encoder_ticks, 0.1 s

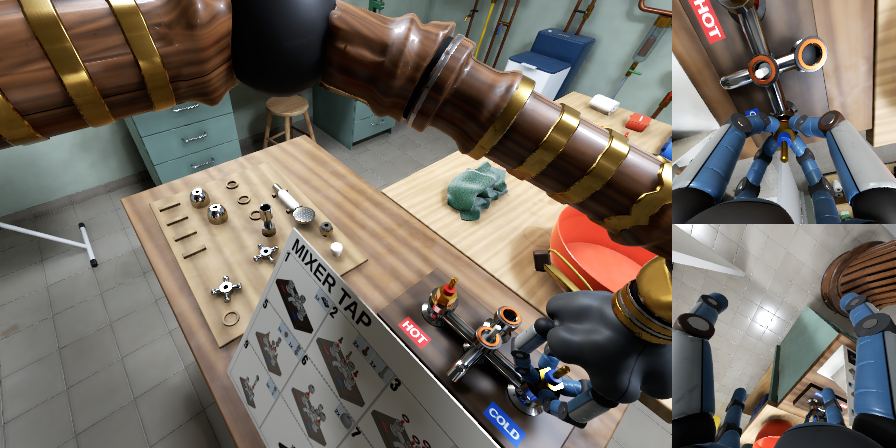R joints -37 104 81 117 74 92 8, 558 -416 323, 0 0 -100, 0 100 0, 195, tips 0 -110 179, 109 0 179, 0 109 179, -109 0 179. L joints 18 94 -107 73 -81 75 94, 798 51 106, 0 0 -100, 75 66 0, 26, tips 0 23 179, 21 -2 179, 0 -23 179, -22 1 179. Torso joints 354. Base. Camera 439 43 569, 32 62 -71, 91 -41 4
1629,3226,2967,3381,2889,3092,2142,195,0,-110,179,109,0,179,0,109,179,-109,0,179,2258,3121,829,2880,1130,2899,3119,26,0,23,179,21,-2,179,0,-23,179,-22,1,179,354,0,0,2048

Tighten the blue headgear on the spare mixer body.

1629,3226,2967,3381,2889,3092,2142,195,0,-110,179,109,0,179,0,109,179,-109,0,179,2263,3115,839,2886,1115,2899,2856,11,0,13,174,7,1,172,0,-8,172,-8,0,172,354,0,0,2048
